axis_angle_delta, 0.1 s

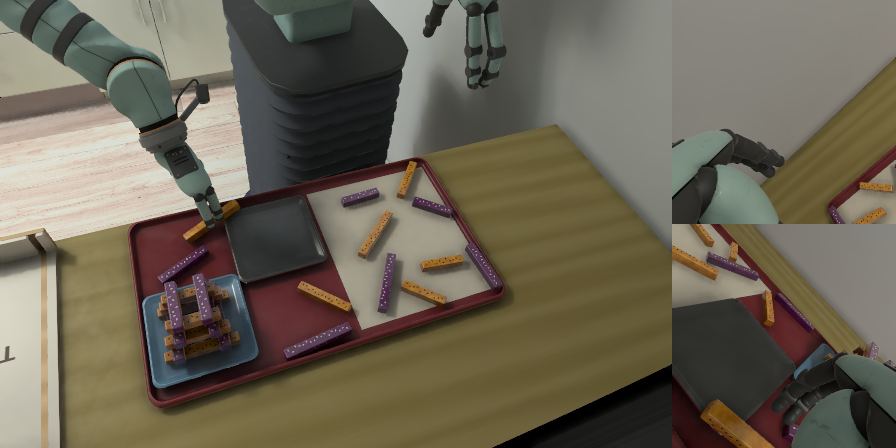R 368 -338 908, -3 10 -99, 100 9 -2, 32, tips 13 17 104, 18 62 105, 3 62 105. L 489 -51 1186, 0 0 -100, -100 0 0, 81, tips 13 10 103, 18 -89 104, 3 -89 105. Camera 858 -378 1497, -53 28 -80, 42 91 5

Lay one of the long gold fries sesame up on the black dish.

right position: 0.1 0.0 -0.6; rotation: 0.53 0.02 0.85 8.2; gripper: 3.2; thumb: 0.0 0.0 0.0; index: 0.0 0.0 0.0; middle: 0.0 0.0 0.0
left position: 0.0 0.0 0.0; rotation: -0.85 -0.50 0.18 0.1
